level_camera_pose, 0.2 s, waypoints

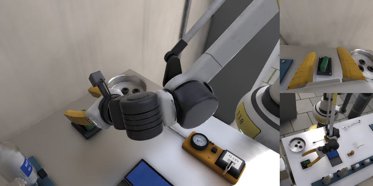R -160 392 380, -65 49 58, 56 -21 80, 74. Camera 492, 1 68 74, 100 -2 0
R460598345435549558556479580074

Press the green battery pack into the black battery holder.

R461591346419525554537451579074
